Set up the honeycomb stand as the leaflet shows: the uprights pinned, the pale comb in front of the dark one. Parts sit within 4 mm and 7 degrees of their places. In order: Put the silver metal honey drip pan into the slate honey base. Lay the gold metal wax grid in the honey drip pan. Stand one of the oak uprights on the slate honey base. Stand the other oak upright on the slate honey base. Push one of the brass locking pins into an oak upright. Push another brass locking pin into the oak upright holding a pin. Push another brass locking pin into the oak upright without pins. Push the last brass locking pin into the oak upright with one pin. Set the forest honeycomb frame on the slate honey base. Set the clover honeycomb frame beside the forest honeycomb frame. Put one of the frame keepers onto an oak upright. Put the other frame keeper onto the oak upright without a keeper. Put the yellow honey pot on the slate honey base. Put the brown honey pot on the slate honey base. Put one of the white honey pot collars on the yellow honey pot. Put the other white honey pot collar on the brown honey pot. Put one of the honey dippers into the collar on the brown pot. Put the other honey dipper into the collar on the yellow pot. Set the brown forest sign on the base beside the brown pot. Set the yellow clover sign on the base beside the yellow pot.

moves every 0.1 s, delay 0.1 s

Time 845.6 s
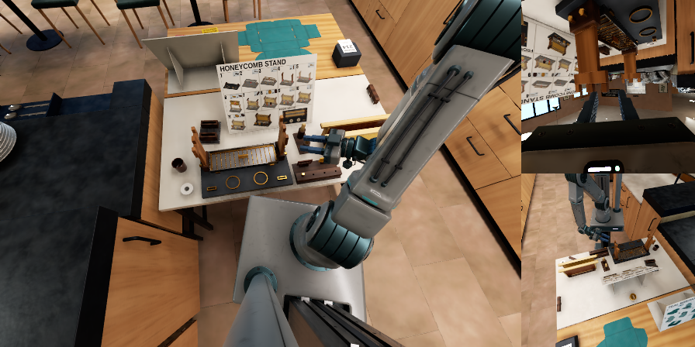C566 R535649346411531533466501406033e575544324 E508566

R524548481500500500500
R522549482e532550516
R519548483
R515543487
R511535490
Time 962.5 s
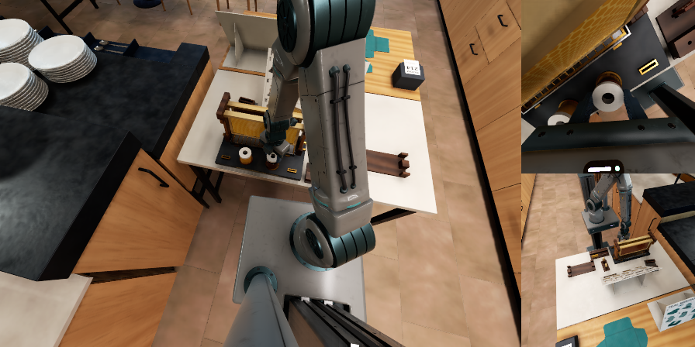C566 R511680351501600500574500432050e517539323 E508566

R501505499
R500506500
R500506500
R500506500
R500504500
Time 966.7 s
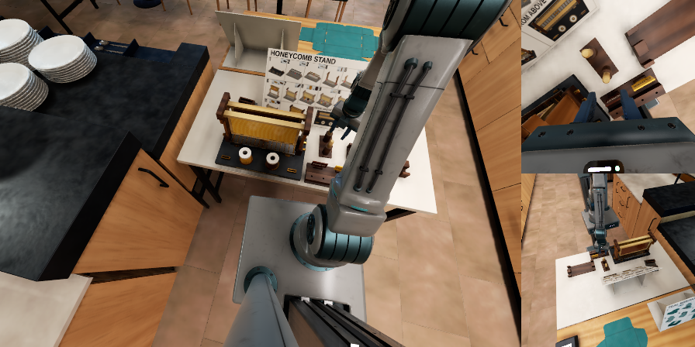C566 R574664367500600500576500435040e549534321 E508566

R501507501
hold
hold
hold
R498507501500499500500
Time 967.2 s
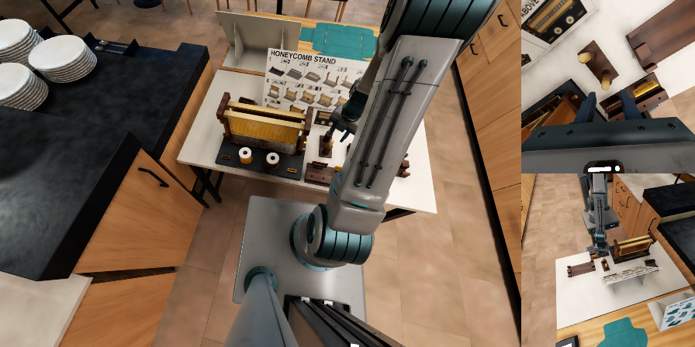C566 R575668368500600500576500435040e551537324 E508566

R497514503500498499500
R498518503
R499518502499499500500
R500517501500499500500
R500517500
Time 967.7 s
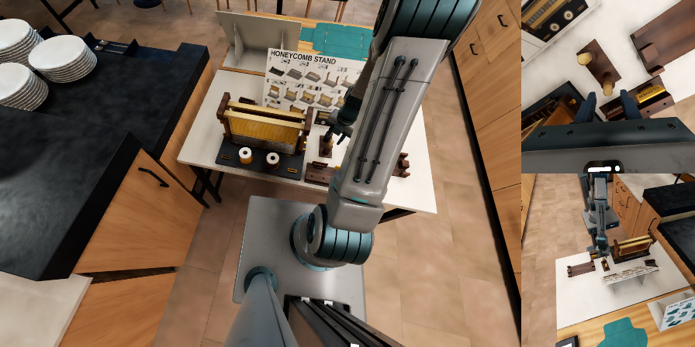C566 R574675369500600499577499437040e552541329 E508566

R500516499
R500514500
R500510500
R500507500
hold
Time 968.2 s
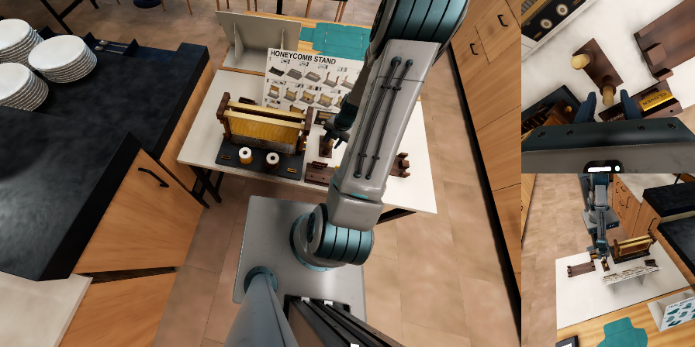C566 R574682369501600500577499437040e554545334 E508566

hold
hold
R500500500500500500469
hold
hold
hold
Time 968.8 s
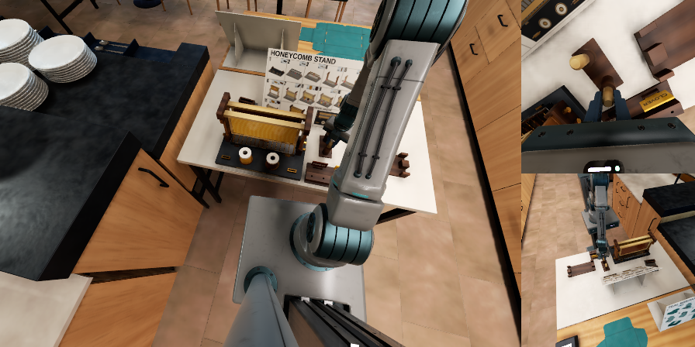C566 R574683369501600500577499437018e554546334 E508566

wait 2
R500494500
R500487500
R500482500
R500480500
R500480500
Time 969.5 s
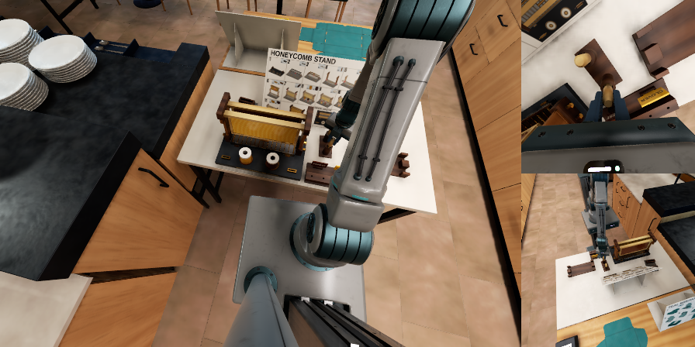C566 R574678369501600500578500437016e553543332 E508566

R500480500
R500480500
R500480499
R497480493
R491481486
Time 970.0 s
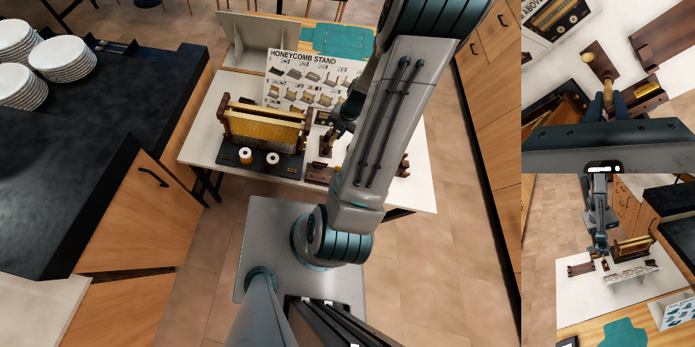C566 R574667369501600500577500437016e550537325 E508566

R481482475
R473483467
R466485462
R462488463499501500500
R458490469499503500500
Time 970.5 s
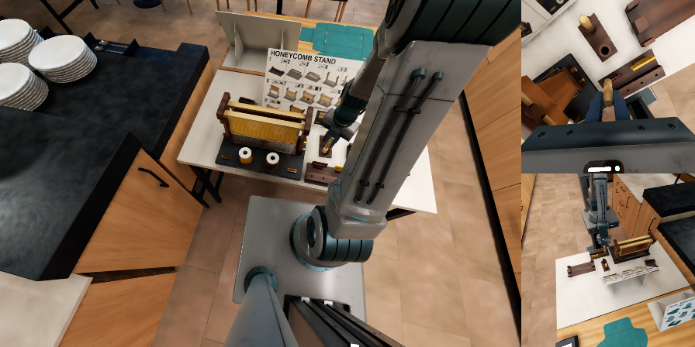C566 R561658353501600501577500437016e543527310 E508566

R454492476500504501500
R449495486500503501500
R447498496500502501500
R446500504
R446501508
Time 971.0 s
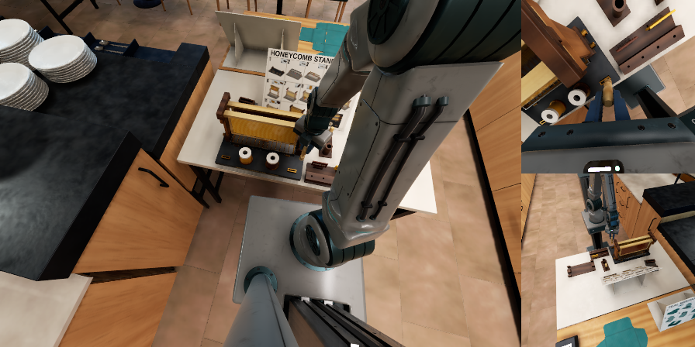C566 R538655345500600500574500433016e534522299 E508566

R449502510
R454505512500500500500
R465509511
R476512508
R488512504
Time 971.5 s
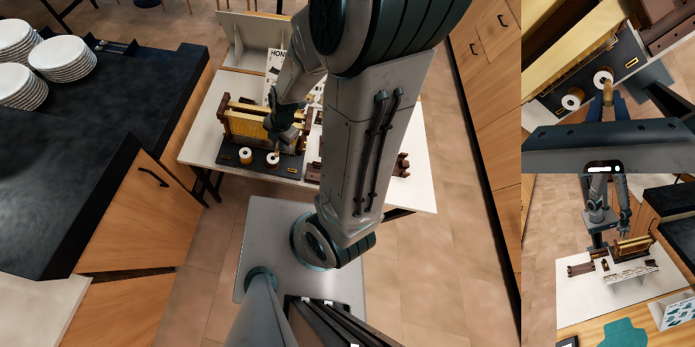C566 R513658350501600500574499433016e523525303 E508566

R496510501
R500506500
hold
hold
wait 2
R501502500
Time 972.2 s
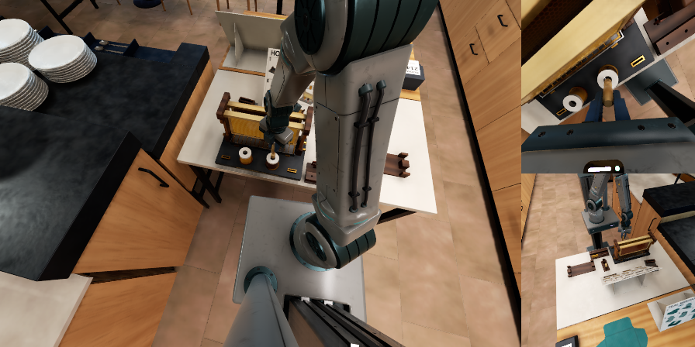C566 R511662351500600500574500433016e520528307 E508566

R501504500
R500507500
R500510500
R500513500
R500516500
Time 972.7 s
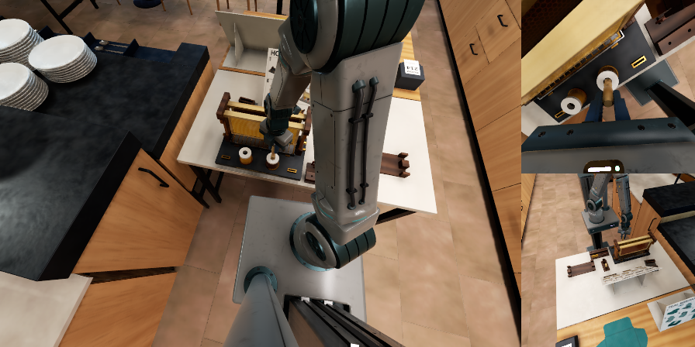C566 R511665351500600500574500433016e519529309 E508566

R500518500
R500518500
R500516500
R500514500
R500511500
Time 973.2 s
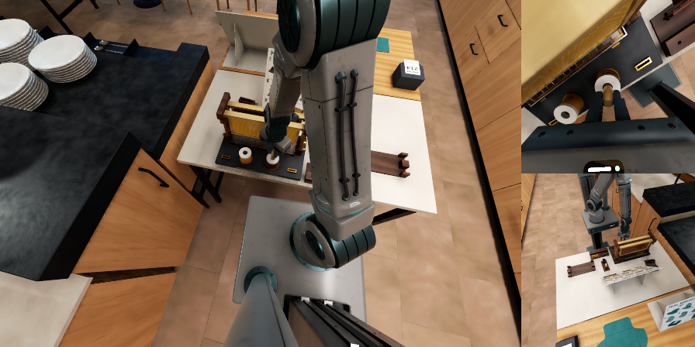C566 R511674351501600500574500433016e517534317 E508566

R500508500
R500505500
R500503500
hold
hold
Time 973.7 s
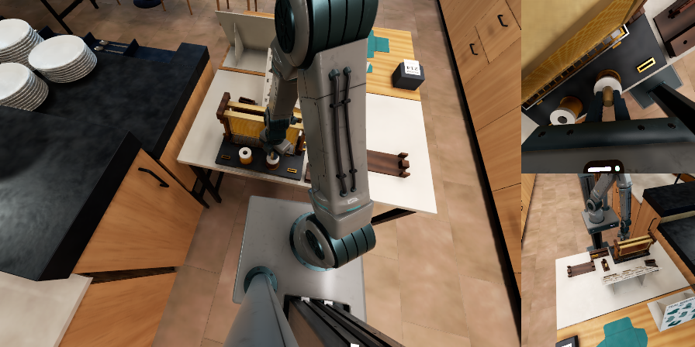C566 R511678351500600500574500433016e516537320 E508566

hold
R500500500500500500517
hold
hold
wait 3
R500490500
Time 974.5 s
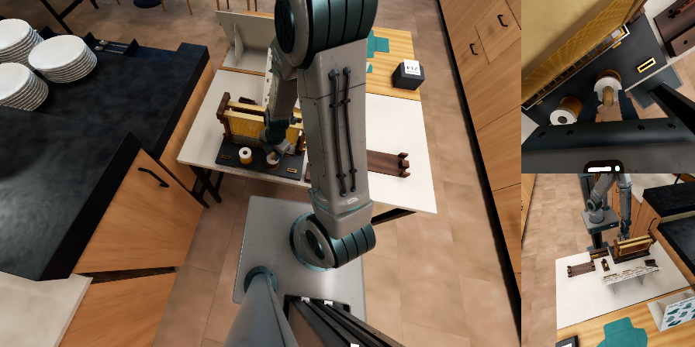C566 R510678351500600500574500433033e516537320 E508566

R501479500
R502468500
R505461500
R511454502
R518449504500500500506
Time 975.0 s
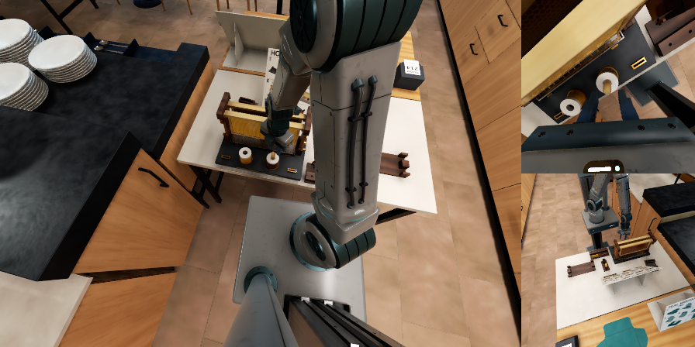C566 R512663351500600500574500433033e519529310 E508566

R525450508
R531454510
R537460514
R542467516
R547477519
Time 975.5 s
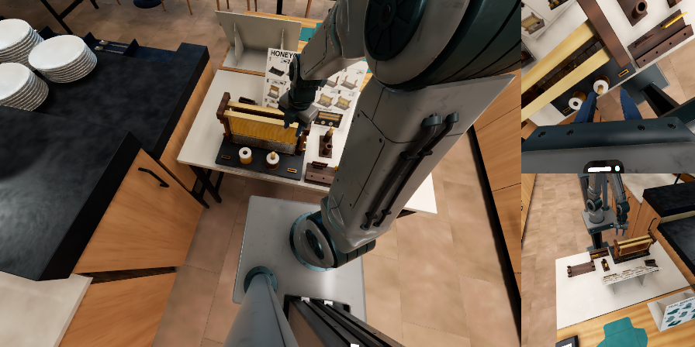C566 R527639356500600501574501433039e531520293 E508566

R550487521
R551499523
R551509523
R547520524
R543528524500499500500
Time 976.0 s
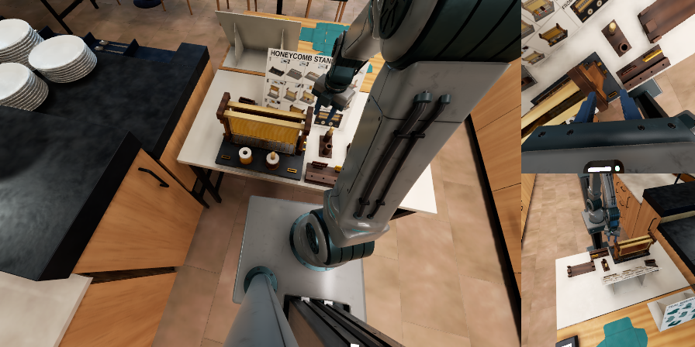C566 R553637368500600500574500433039e537522299 E508566

R537535525500497500500
R532539525500497500500
R528542525500498500500
R526542524501498499500
R520538520
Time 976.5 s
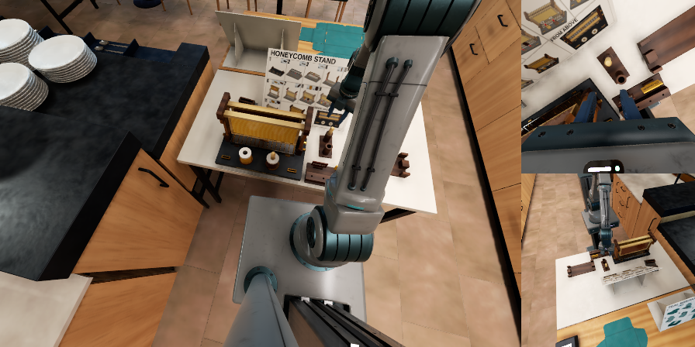C566 R571656381500600499577500436039e543534322 E508566

R515531515
R509522509500500500500
R504515504
R501507501
R500502500501500500500
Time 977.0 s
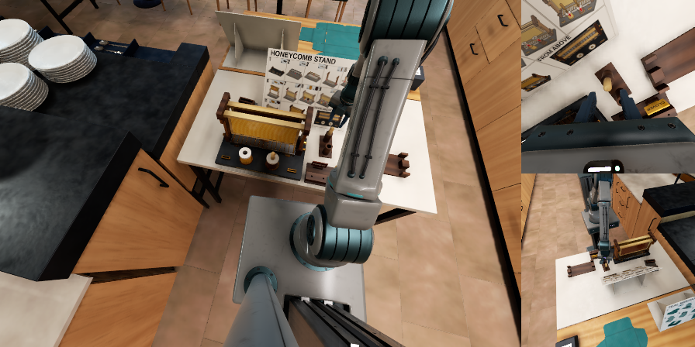C566 R577669386500600499577499436039e549545334 E508566

hold
R500500500
R499501500
R499507500
R499515500
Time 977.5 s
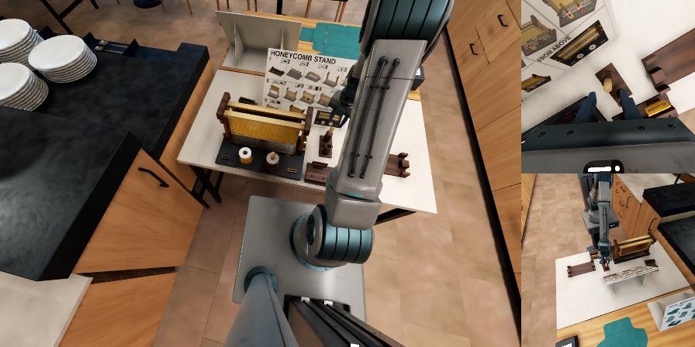C566 R577670386500600500577500436039e549545335 E508566

R499520501
R499520501
R500519500
R501517500
R501513499
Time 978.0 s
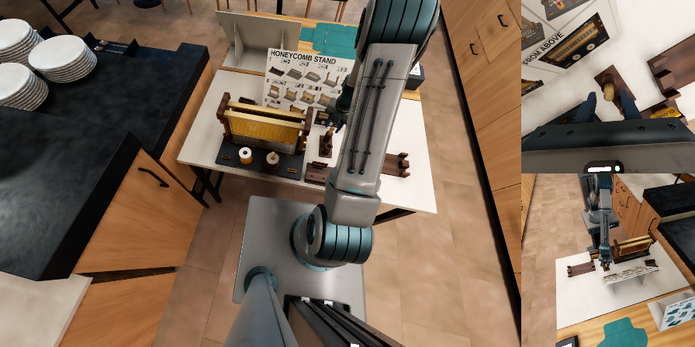C566 R576679387500600500577500437039e551551339 E508566

R500509500
hold
hold
hold
R500500500500500500470
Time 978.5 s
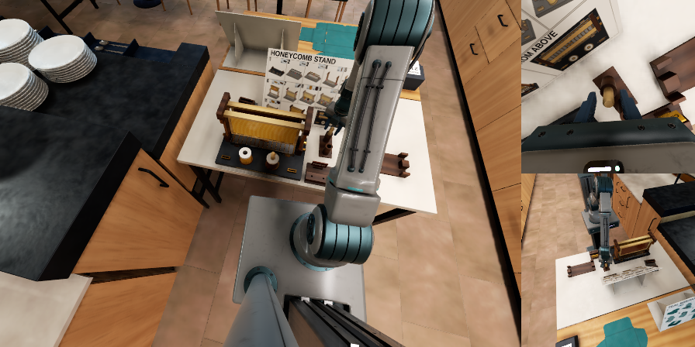C566 R577683386500600500577500436039e552553341 E508566

hold
hold
hold
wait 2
R500493499
R500486499
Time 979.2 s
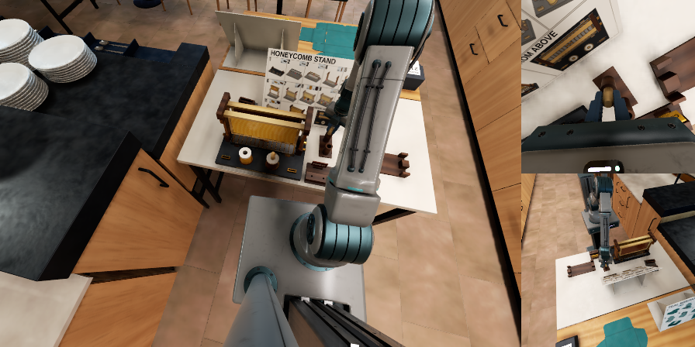C566 R577683386500600500577500436016e552553341 E508566

R500481500
R500480500
R500479500
R500479500
R500479500
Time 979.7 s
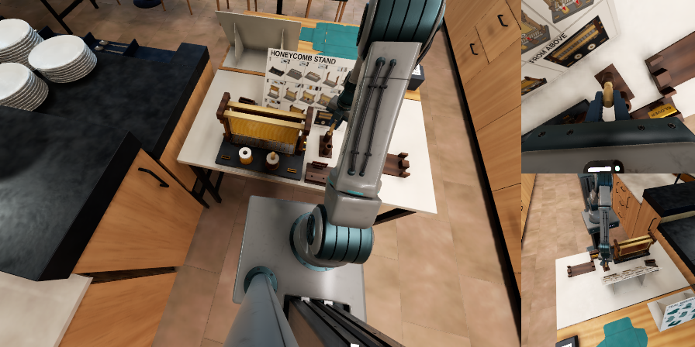C566 R577674386500600500577500436016e550548337 E508566

R499478500
R496474497
R493468493
R488459489
R483452487
